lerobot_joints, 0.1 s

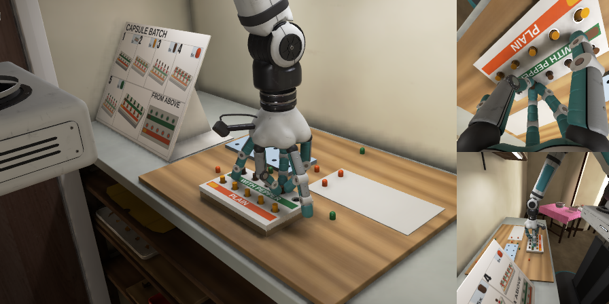R joints 8 39 120 1 21 -9, 491 -59 51, 0 0 -100, 100 0 0, 4, tips 0 -10 146, 91 -30 145, 6 7 147, -6 8 147, -90 -29 144. Torso joints 807. Base. Camera 1 -589 451, 53 74 -41, 79 -61 -8
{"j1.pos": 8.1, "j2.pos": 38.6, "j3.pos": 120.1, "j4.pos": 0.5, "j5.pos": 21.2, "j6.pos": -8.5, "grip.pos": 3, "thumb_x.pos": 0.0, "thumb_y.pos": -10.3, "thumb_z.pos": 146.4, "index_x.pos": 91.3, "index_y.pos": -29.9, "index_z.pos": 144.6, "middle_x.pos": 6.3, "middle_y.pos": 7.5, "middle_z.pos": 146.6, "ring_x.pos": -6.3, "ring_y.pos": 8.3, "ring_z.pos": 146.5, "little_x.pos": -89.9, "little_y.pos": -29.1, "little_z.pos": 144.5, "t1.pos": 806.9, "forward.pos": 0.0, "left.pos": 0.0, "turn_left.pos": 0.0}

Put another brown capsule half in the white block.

{"j1.pos": 8.0, "j2.pos": 38.7, "j3.pos": 120.1, "j4.pos": 0.4, "j5.pos": 21.2, "j6.pos": -8.4, "grip.pos": 0, "thumb_x.pos": 0.0, "thumb_y.pos": -8.3, "thumb_z.pos": 145.4, "index_x.pos": 91.2, "index_y.pos": -30.0, "index_z.pos": 144.7, "middle_x.pos": 5.2, "middle_y.pos": 5.5, "middle_z.pos": 145.6, "ring_x.pos": -5.2, "ring_y.pos": 6.3, "ring_z.pos": 145.5, "little_x.pos": -89.5, "little_y.pos": -29.0, "little_z.pos": 144.6, "t1.pos": 806.7, "forward.pos": 0.1, "left.pos": -0.1, "turn_left.pos": 0.0}
